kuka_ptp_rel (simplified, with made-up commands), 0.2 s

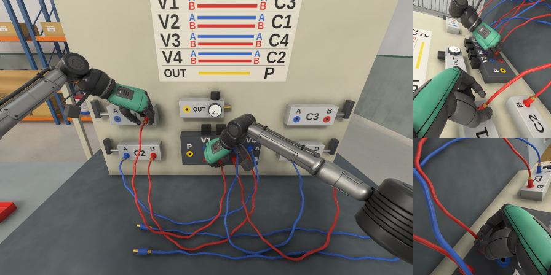R joints 80 21 -68 70 67 -65 -63, 658 -50 120, 56 -27 -78, -1 94 -34, 0, tips 16 39 124, 17 55 126, 6 44 71, -10 40 62, -21 39 57. L joints 88 41 -54 70 96 -73 -77, 655 204 288, 57 1 -82, 0 100 1, 11, tips 15 -29 125, 15 -65 125, 6 -44 74, -10 -41 66, -21 -39 60. Torso joints 268. Base. Head 0 22. Camera 133 1 502, 89 0 -46, 0 -100 0

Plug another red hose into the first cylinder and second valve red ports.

R: PTP_REL {A1 0.23, A2 -1.01, A3 0.17, A4 -2.39, A5 0.41, A6 0.35, A7 -1.47}
R: SET_index({index_x 0.4, index_y -0.5, index_z -1.2})
R: SET_middle({middle_x 0.0, middle_y 0.0, middle_z -1.0})
R: SET_ring({ring_x 0.0, ring_y 0.0, ring_z -1.2})
R: SET_little({little_x -0.2, little_y 0.1, little_z -1.1})
L: PTP_REL {A1 -0.19, A2 0.80, A3 0.17, A4 1.45, A5 0.05, A6 0.08, A7 0.65}
L: GRIP(10.9)
SET_base({forward -0.4, left 0.0, turn_left -0.01})
